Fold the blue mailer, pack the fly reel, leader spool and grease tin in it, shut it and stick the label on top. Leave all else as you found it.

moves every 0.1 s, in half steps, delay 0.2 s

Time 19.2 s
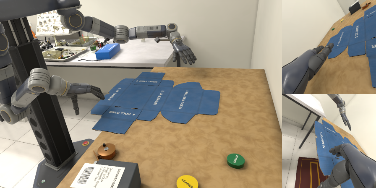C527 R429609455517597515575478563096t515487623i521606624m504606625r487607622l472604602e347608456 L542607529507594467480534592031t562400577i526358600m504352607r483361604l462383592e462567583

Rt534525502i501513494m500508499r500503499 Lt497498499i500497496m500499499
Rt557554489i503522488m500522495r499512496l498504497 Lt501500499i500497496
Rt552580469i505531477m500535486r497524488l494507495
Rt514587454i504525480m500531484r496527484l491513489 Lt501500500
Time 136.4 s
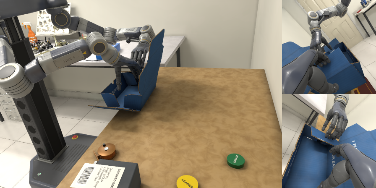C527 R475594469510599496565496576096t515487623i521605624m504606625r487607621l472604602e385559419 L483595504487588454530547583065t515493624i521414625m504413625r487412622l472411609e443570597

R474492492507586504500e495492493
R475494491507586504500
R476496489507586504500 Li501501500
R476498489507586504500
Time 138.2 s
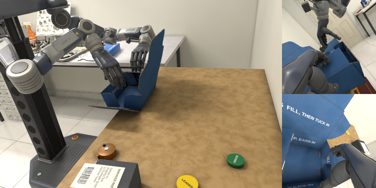C527 R460589463500600502567501426096t515486622i521608623m504607625r487607622l472604602e392558424 L483595504487588455530547583065t515493624i521414625m504413625r487412622l472411609e443570597

Rt500487488i500510491m500515488r501515488l498516485
Ri500506493m500510491
Ri500503497r500508493 Lm500501501
hold
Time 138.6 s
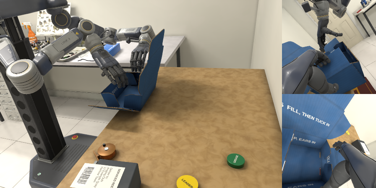C527 R460589463500600502567501426096t515466610i521627610m504624613r487623611l471617592e392558424 L483595504487588455530547583065t515493624i521414625m504413625r487412622l472411609e443570597

R501502498l499503496
R509516496500502500500
R518532492
R519534490500502500500l499503496
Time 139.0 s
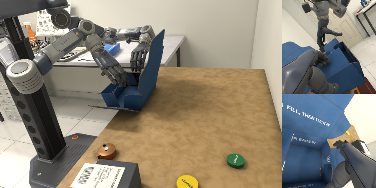C527 R460589463500600502567501426096t515464606i521630607m504630608r488631604l471620589e392559424 L483595504487588455530547583065t515493624i521414625m504413626r487412622l472411609e443570597

R514530492
R506526497502502501500
R497524501l499503496
R489518507502502501500
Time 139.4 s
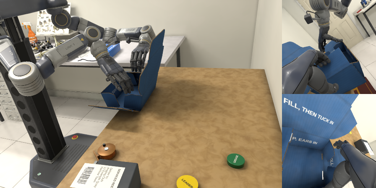C527 R464596461500600502566501425096t515464606i521630607m504630608r487631604l470621588e392561426 L483595504487588455530547583065t515493624i521414625m504413626r487412622l472411609e443570597

R483514513l499503496e499506502 Lm501501500
R481516517500502500500l499503496e501504503
R481520517498504496500
R486522513492502493500l499503496 Lm500499500
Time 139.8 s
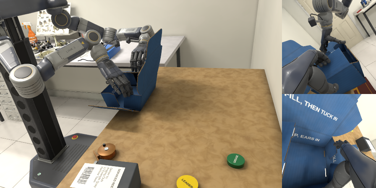C527 R463600463500600503565502424096t515464606i521632606m504631607r487631604l470622587e391563426 L483595504487588455530547583064t515493624i521414625m504414625r487412622l472411609e443571597

R493520505489500491500i500496502
R497514501491500495500i500495503m500499501
R498510499498500499500i500495503 Lm500498500
Rm501499501
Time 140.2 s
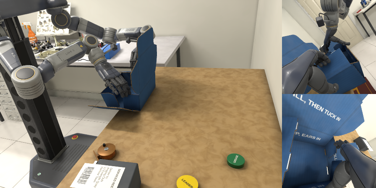C527 R461603465506600496564493424096t515463606i521632605m504631608r487631604l470623586e391565427 L483595504487588455530547583064t515493624i521414625m505415625r487412622l472411609e443570597

Ri500495504 Lm499498500
Rt501504505i500492507m500496504r500496504l502495505
R499508497501502503500t501505505i500493506m500495504r500495505 Lm499498501
R502506497501504503500t501502503m500495505 Lm500498501
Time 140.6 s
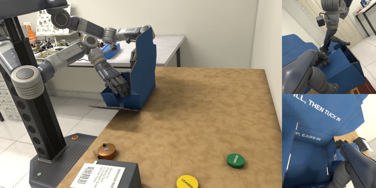C527 R461603465506600496564493424096t515463606i521632606m504630609r487631604l470623586e391565427 L483595504487588455530547583064t515493624i521414625m504414625r487412622l472411609e443570597

R505504496501506503500t501500499i500493505m500494504r500495504 Lm500498501
R505504496i500493505m500495504r500495504
R504502498502504501500t501500499i500494505 L496506495506498497500
R504502498503506502500t501505504i501497501m501498500r500496503l499501499 L495512493512498495500
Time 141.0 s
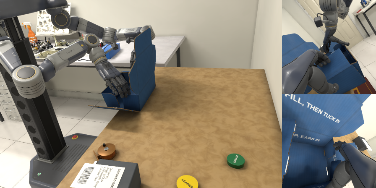C527 R461602464505600496563494422096t514464607i521627610m504625613r488625609l472615594e392565428 L483595504487588455530547583065t515493624i521414625m504413625r487412622l472411609e443570597

R505500496504506505500t501507505i501497501m501498500r500499500l499503497 L495514493514498496500
R505500496504506505500t501506505r500497502l499500500 L495512493514496496500m501499500
L495512493515496494500
L497510494512496495500
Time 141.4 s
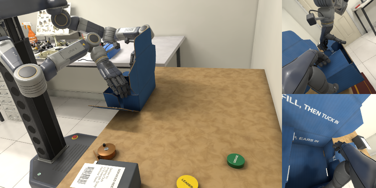C527 R463601464505600497560494420096t515467609i521624611m503622615r488620613l472615594e393564429 L483597504490591460530541586065t515493624i521414625m504413625r487412622l472411609e444570597

R498502499502500501500t501502501i500497502m501499501 L496506495506498497500
L498502499503500499500
Lm500501500
L498500499
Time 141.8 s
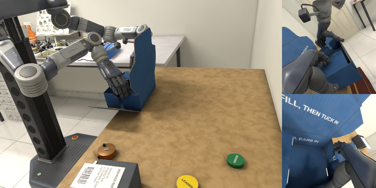C527 R463601464504600497559495419096t514469611i521624612m504621615r488618615l472613596e393564429 L482599503494594467529533590066t515493624i521414625m504412625r487412622l472411609e445568597

L498502499497500501500t500496500i500505500m499504500r500504500l500505500
L503504495489500503500t500495500i500506500m499505500r500505500l500506500
L509508492483500506500t500495500i500506500m500505500l500505500
Rt500502501m500499500 L505514491500500500500t500496500i500506500m500505500r500505500l500505500
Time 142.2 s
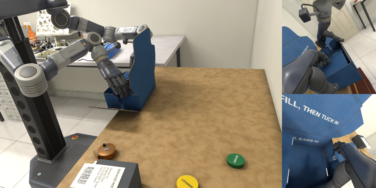C527 R463601464504600497559495419096t515470611i521623612m504621616r488618615l472613596e393564429 L482599502493594466529535589062t515491624i521416625m504413625r487414622l472415609e444568597

L499520493526500491500t500496500m500505500r500505500l500505500e520470493
Rl500501499 L498524495536498488500t500496500i500499500m500499500r500505500l500505500e527456492
L498526496534498489500t500496500r500505500l500505500e523464488
L498526499527500492500t500496500r500505500l500505500e518474485
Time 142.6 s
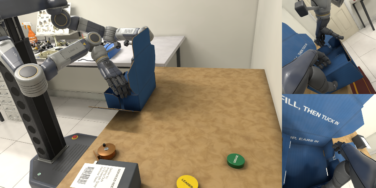C527 R463601464504600497559495419096t515470611i521623612m504620616r488618615l472613596e393564429 L484602501493595468529532590052t515487624i521421625m504419625r488420622l472421609e445568595

L500522500522500494500t500496500r500500499l500505500
L499520502517498494500t500496500r500499500l500505500
L500518504515498494500t500496500l501505500
L500518504514500496500t499496500l501505500
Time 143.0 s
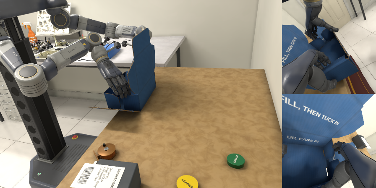C527 R463601464504600498559495419096t515470611i521623612m504620616r488618615l472612596e393564429 L484608502500600490530509595049t515481624i521419625m504416625r487423621l472428609e449562593

L500516504511500497500t499496500l501500500
L499512506t500496500l500499500
L501508507503500499500t500496500
L501506507507500499500t500496500
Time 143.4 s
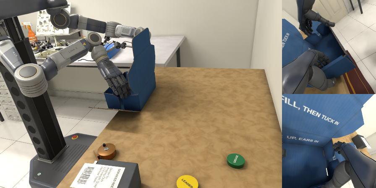C527 R463601464504600498559495419096t515470611i521623612m504620616r488618615l472613596e393564429 L484611503504600498529500596044t515477624i521419625m504416625r487422622l473430609e451560591

L500504504510500499500t500496500
L500504504513498498500t500496500
L500502504511498497500t500497500
Lt500497500
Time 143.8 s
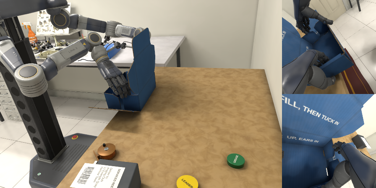C527 R463601464504600498559496419096t515470611i521623612m504620616r488618615l472613596e393564429 L485612504505600504529495595040t515472624i521419625m504416625r487422622l472429609e451559591

L499500502503500499500t500497500l500501500
L501498503
L500494504t500497500l500501500
Lt500497500l500501500
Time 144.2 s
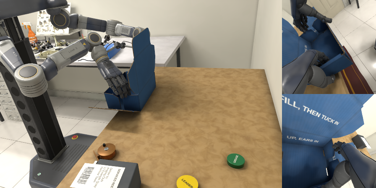C527 R463601464504600498559495419096t515470611i521623612m504620616r488618615l472613596e393564429 L485612505506599508529491595036t515468624i521419625m504416625r487422622l472428609e452558590

R498500499 L499494502t500497500l500501500
R496490500 Lt500497500
R493476501 Lt500497500
R487456502t500501501r500503498l499505495 L498500499t500495498i500503500m500502500l500493500
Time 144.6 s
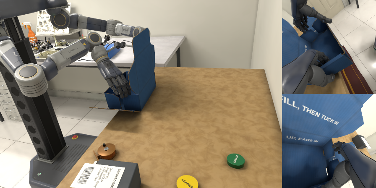C527 R463601464504600498559496419096t515470611i521623612m504620616r488618615l472613596e393564429 L485612505506599508529490595033t515465625i521419625m504416625r487421622l472427609e452557590

R483446506t500501502i500499501e508476493 L497504498t501484494i500509500m500505500r500503499
R486462504t500496499i500500501m500501500r500503498 Lt503475489i500515499m500508499r500504499
Rt500500501i500500501 Lt503475488i499515498r500505499l500499500
Rt500501501m500500501 Li499516498m500506499l500501500
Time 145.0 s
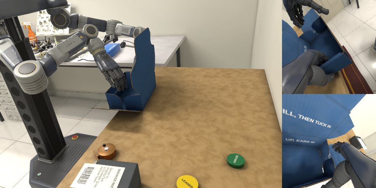C527 R460592465504600498559496419096t515472613i521621614m504620616r488621613l472615594e395561428 L485612505506600508529491595027t516462623i521421625m504419625r487422621l472421609e452557590

Rt500510505i500494502m500497501 L498500499t502477490i499516497r501505500
Rt500501500i500498501m501500500 Lt502478490i500516497
Ri500501500m500502499 Lm500505499r500505500l500501500
Lt502479490i500515497m500505499r500505499
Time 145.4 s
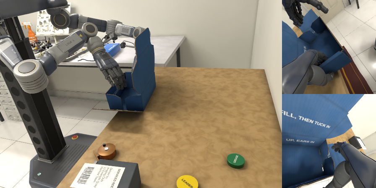C527 R460592465504600498559496419096t515476616i521618615m504619617r488622612l472615594e395560428 L485612505506600507529491595022t516459623i521423625m504422625r488424621l473422609e452558590

L497498501500500500500
Lt501481491i499514497m500504499r500505499l500501500
Lt501482492i499514498m500504499
Rt500497499 Ll500501500
